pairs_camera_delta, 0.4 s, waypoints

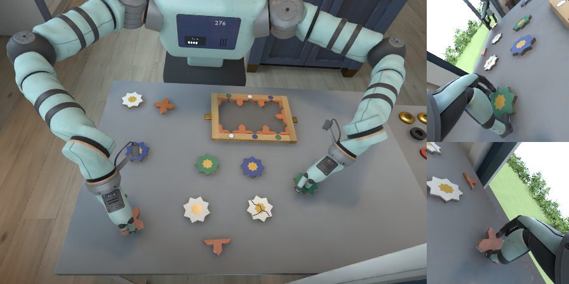R -193 181 575, -7 56 83, 42 77 -48, 17, tips 13 19 104, 13 60 105, 5 37 53. L 254 114 688, -7 56 83, 77 -50 40, 33, tips 12 -8 93, 13 -69 92, 5 -38 53. Base. Camera 1482, 7 -56 -83

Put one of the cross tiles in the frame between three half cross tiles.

R: position x=+51 y=-50 z=+12 rotation rx=+1.1 ry=-8.7 rz=-12.8 grip=-15 thumb thumb_x=+1 thumb_y=+10 thumb_z=-2 index index_x=+1 index_y=-10 index_z=-2 middle middle_x=+0 middle_y=+0 middle_z=+0 | L: position x=+0 y=+0 z=+0 rotation rx=-0.1 ry=+0.0 rz=+0.0 grip=-15 thumb thumb_x=+0 thumb_y=-10 thumb_z=-1 index index_x=+1 index_y=+10 index_z=-2 middle middle_x=+0 middle_y=+0 middle_z=+0 | base forward=+0 left=+0 turn_left=+0.0
